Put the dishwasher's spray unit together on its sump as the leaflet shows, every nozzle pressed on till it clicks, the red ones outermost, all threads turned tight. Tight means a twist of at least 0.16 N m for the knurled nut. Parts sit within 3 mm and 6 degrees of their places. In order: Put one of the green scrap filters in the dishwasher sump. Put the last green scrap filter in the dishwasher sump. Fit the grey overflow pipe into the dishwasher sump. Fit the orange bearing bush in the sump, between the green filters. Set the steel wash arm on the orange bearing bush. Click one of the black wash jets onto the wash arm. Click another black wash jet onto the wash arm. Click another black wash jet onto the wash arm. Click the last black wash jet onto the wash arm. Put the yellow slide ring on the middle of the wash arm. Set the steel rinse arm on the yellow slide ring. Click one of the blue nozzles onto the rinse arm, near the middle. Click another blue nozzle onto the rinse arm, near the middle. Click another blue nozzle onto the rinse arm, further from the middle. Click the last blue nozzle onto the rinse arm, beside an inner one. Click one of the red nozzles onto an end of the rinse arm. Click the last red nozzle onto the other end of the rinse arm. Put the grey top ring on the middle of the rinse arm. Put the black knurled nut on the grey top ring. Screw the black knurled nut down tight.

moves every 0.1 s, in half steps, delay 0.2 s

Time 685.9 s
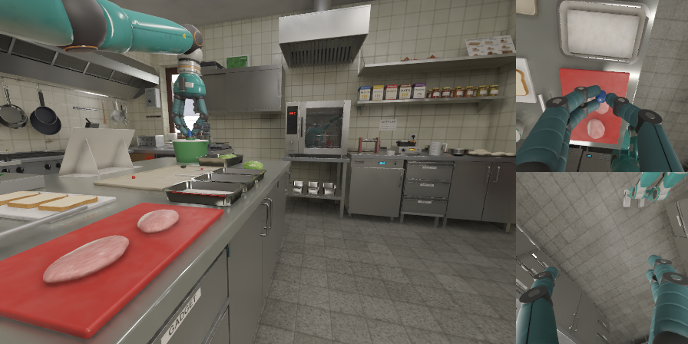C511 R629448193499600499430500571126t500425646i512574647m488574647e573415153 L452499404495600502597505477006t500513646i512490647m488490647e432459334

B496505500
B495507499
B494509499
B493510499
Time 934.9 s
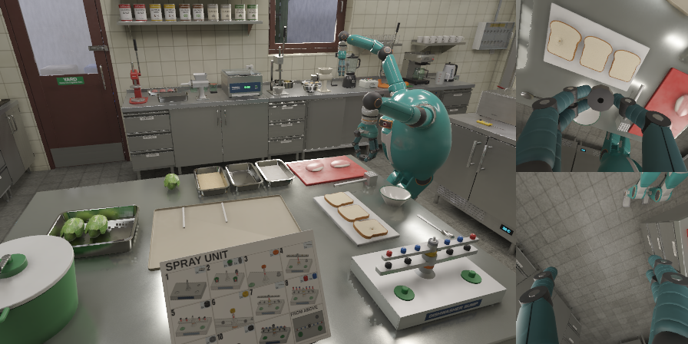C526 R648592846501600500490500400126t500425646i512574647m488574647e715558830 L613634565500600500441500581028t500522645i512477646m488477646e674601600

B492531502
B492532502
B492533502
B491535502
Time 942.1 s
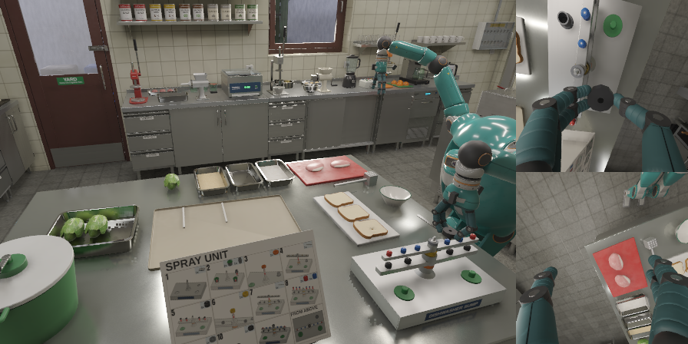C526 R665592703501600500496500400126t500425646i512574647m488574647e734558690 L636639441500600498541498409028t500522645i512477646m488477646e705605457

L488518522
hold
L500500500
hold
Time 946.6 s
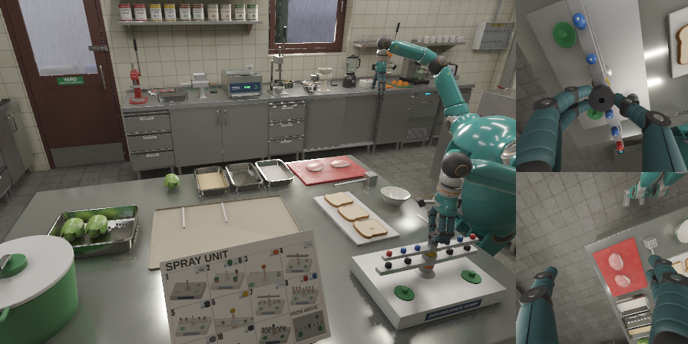C526 R665592703501600500496500400126t500425646i512574647m488574647e734558690 L636652453500600501508499600028t500523646i512479646m488478646e709611454

L503500494499612501500
L501500496500612500500
L501500496500604500500
L501500496499566501500
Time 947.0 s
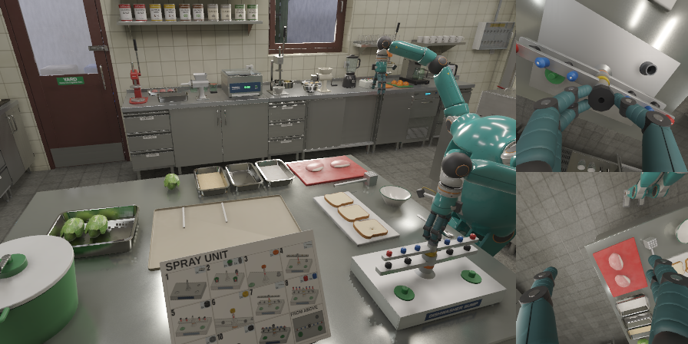C526 R665592703501600500496500400126t500425646i512574647m488574647e734558690 L637652453500600501585500553028t500523646i512478647m488477646e709611454

hold
hold
Lt500486495i500508497m500511497
Lt500490496i500506498m500508498
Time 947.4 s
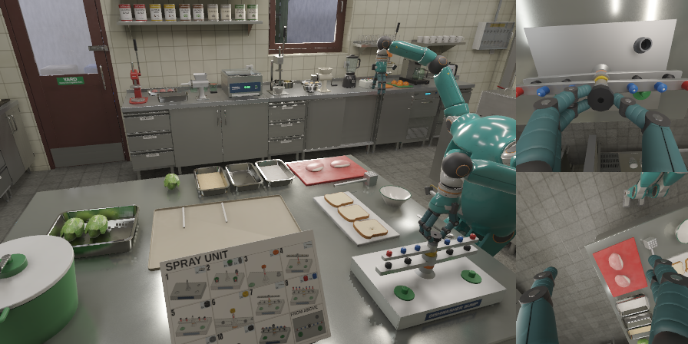C526 R666592703501600500496500400126t500425646i512574647m488574647e734558690 L637652453500600501599500517029t500523646i512477646m488476646e709611454

Lt500497499i500502499m500503499
Lt500501500i500499500m500499500
Lt500502500i500498500m500498500
Lt500503500i500497500m500497500
Lt500504500i500496500m500496500
Lt500508500i500493500m500494500
Lt500506500i500493500m500496500
Li500496500
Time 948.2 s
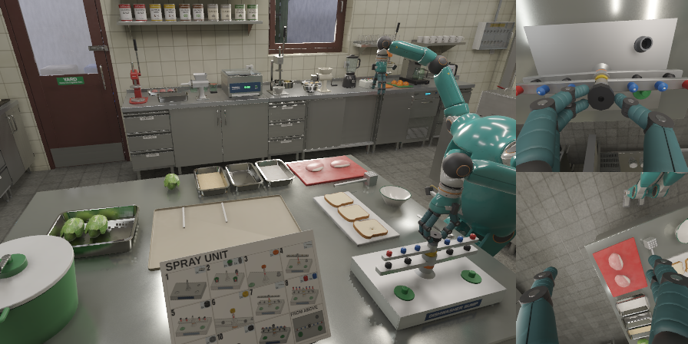C526 R665592703501600500496500400126t500425646i512574647m488574647e734558690 L637652452500600500599500517035t500526646i512474647m488473646e709611454

Li500499500
hold
Li500501500
L500500500500494500500
L500500500500454500500
L500500500501412499500
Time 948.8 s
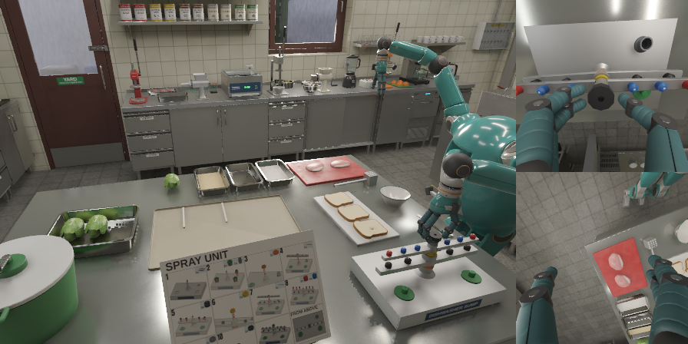C526 R666592703501600500496500400126t500425646i512574647m488574647e734558690 L637652452500600500599500517046t500532646i512468647m488470646e709611454

L500500500501394499500
L500500500500390500500
L500500500499388499500
L500500500500388500500
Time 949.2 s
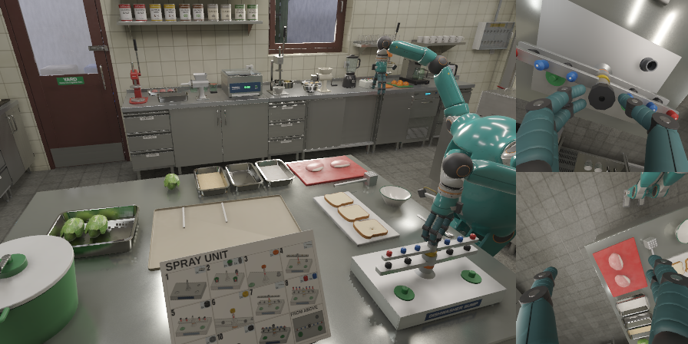C526 R666592703501600500496500400126t500425646i512574647m488574647e734558690 L637652452500600501576499565046t500532646i512469647m488470646e709611454

L499500501500390500500e503492500
L500500500501390499500
L500500500501388499500
L500500500500388500500
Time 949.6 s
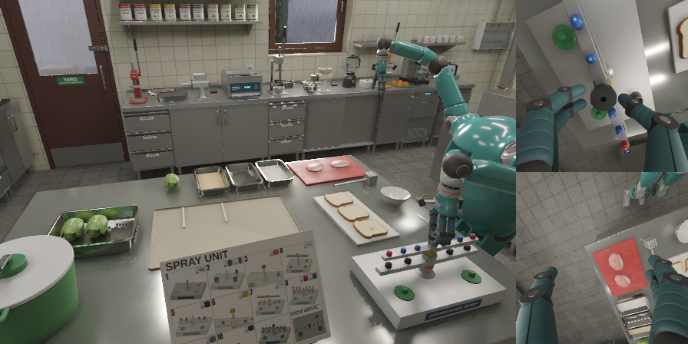C526 R665592703501600500496500400126t500425646i512574647m488574647e734558690 L637652452500600500504500600046t500532646i512469647m488470646e709610454

L500500500500390500500
L500500500500390500500
L500500500500388500500
L500500500500388497500
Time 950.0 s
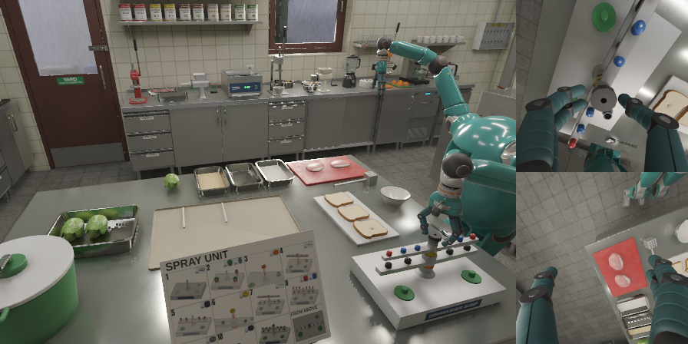C526 R666592703501600500496500400126t500425646i512574647m488574647e734558690 L637652452500600501429500571046t500532646i512469647m488470646e710610454

L500500500501388499500
L499500499500390500500
L501500499500390500500
L500500500500388500500
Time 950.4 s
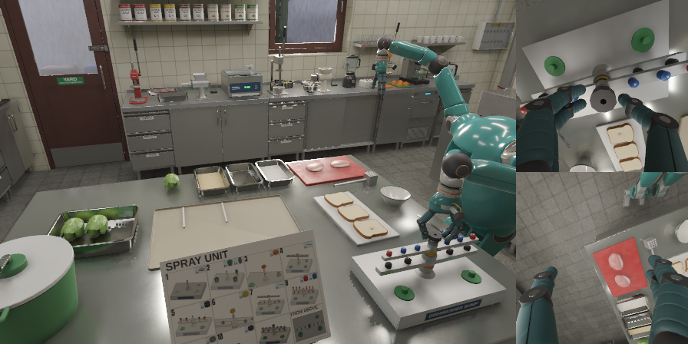C526 R665592703501600500496500400126t500425646i512574647m488574647e734558690 L637652453500600501400500495046t500532646i512469647m488470646e709610454

L500500500501388499500
L500500500501390499500
L500500500500390497500
L500500500499390499500
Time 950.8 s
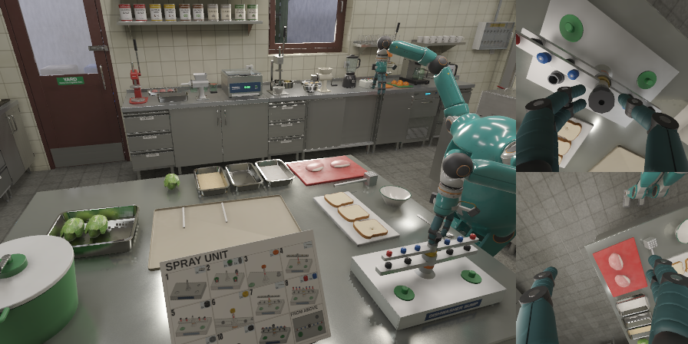C526 R666592703501600500496500400126t500425646i512574647m488574647e734558690 L637652452500600501436500423046t500532646i512469647m488470646e710610454

L500500500500388500500
L500500500500388500500
L500500500500388500500
L500500500500388500500
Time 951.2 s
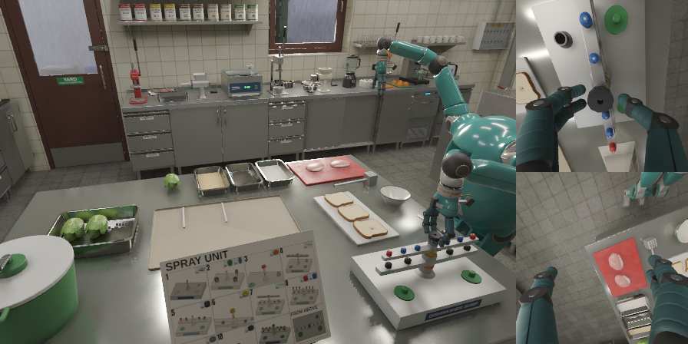C526 R665592703501600500496500400126t500425646i512574647m488574647e734558690 L637652452500600500502500400046t500532646i512469647m488470646e709610454

L500500500501390499500
L500500500501398499500
L500500500500434500500
hold
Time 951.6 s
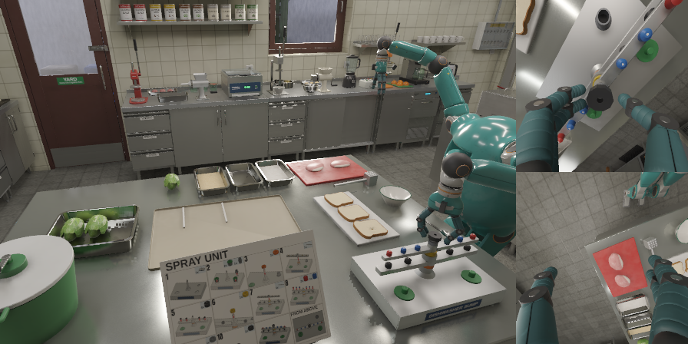C526 R666592703501600500496500400126t500425646i512574647m488574647e734558690 L637652452500600500582500442046t500532646i512469647m488470646e709610454

hold
hold
L499500501t500495500i500505500m500505500
L497500503
Lt500494500i500505500
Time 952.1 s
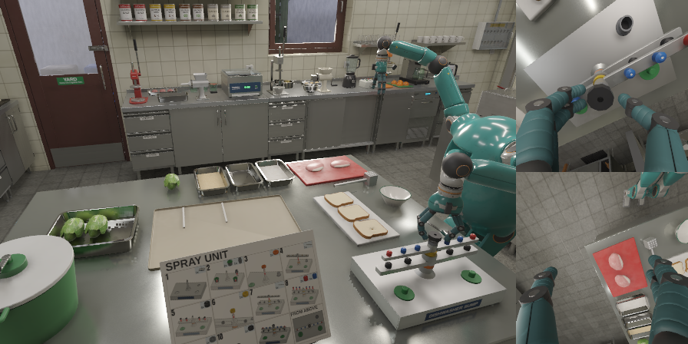C526 R666592703501600500496500400126t500425646i512574647m488574647e734558690 L637652452500600500595500468046t500532646i512469647m488470646e709610454

Lt500494500i500505500m500505500
Lt500494500i500505500m500505500
L500500500500508500500t500494500i500505500
L500500500500546500500t500500499i500502500m500505500
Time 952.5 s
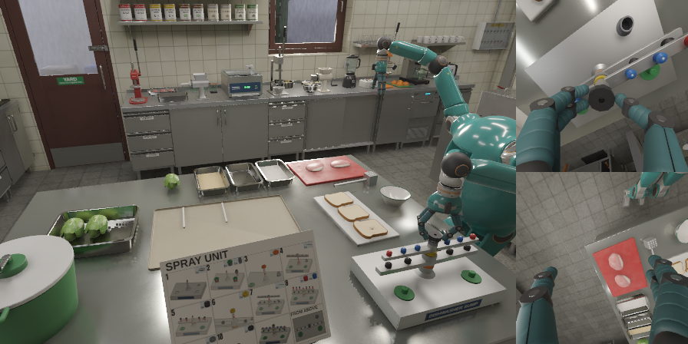C526 R665592703501600500496500400126t500425646i512574647m488574647e734558690 L637652453500600500595500468034t500526646i512474647m488475646e709610454

L499500499500586500500t500494498i500504499m500503499
L500500500500606500500t500482493i500514495m500512496
L500500500500610500500t500471488i500522492m500519493
L500500500500612500500t500469485i500525490m500522491
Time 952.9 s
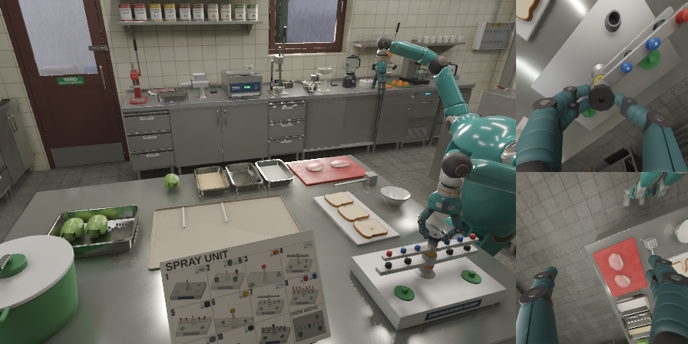C526 R666592703501600500496500400126t500425646i512574647m488574647e734558690 L637652453500600500585500447031t500525646i512476647m488478647e709610454

L501498501500612500500
L501498501500612500500
L501498501500612500500i500525490
L501498501500612500500
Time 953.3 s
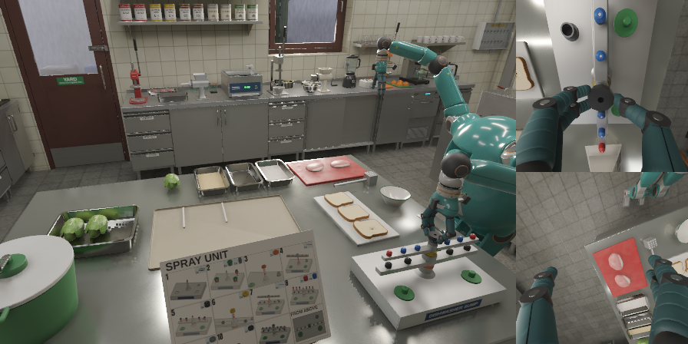C526 R665592703501600500496500400126t500425646i512574647m488574647e734558690 L636652452500600500520500402026t500522645i512477646m488479646e709610454

L503498500499610501500
L503498500500610503500
L504498498500612500500
L504498498500612500500
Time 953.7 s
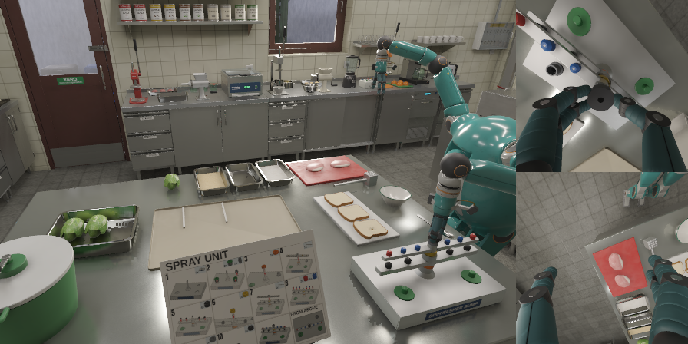C526 R665592703501600500496500400126t500425646i512574647m488574647e734558690 L636652453500600500433500426026t500521645i512477646m488479646e708611455

L504498498500610500500e503492500
L503498497499610501500
L504498496499612501500
L504498496499612501500
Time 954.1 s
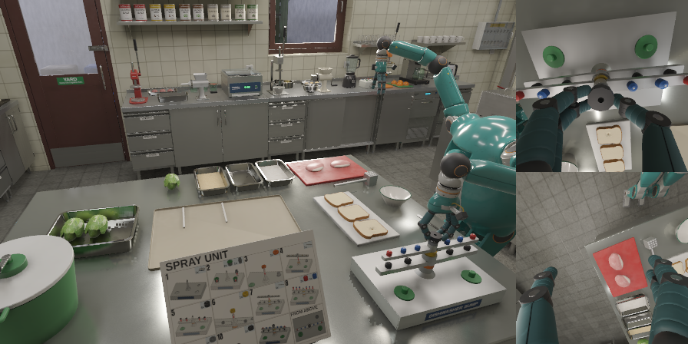C526 R665592703501600500496500400126t500425646i512574647m488574647e734558690 L636652453501600501400501499026t500522645i512477646m488479646e709610455

L503498494500610500500
L503498494500610500500
L501498496499610501500
L500498494500610503500
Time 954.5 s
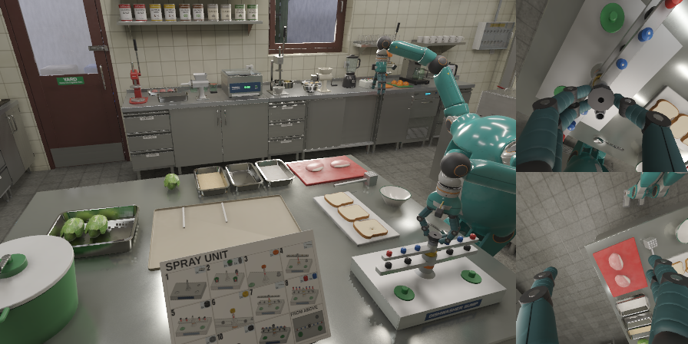C526 R665592703501600500496500400126t500425646i512574647m488574647e734558690 L636652453500600500425500566026t500522645i512477646m488479646e709610455

L500498494501612501500
L500498494499612501500
L498498496499610501500
L498496496501610501500
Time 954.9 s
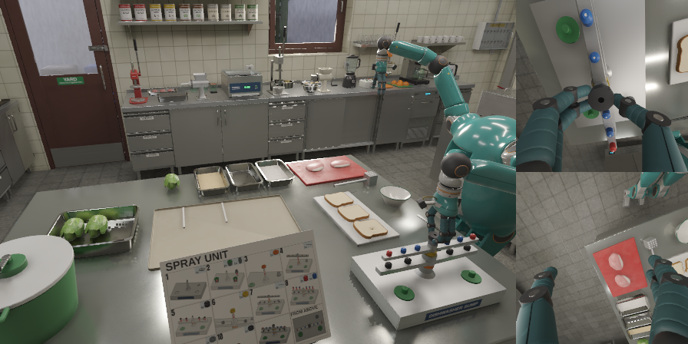C526 R666592703501600500496500400126t500425646i512574647m488574647e734558690 L637652453501600501508499600026t500522645i512477646m488480646e709610454

L498496496501612501500
L497498497500612503500
L497496497499602501500
L499496499500564500500
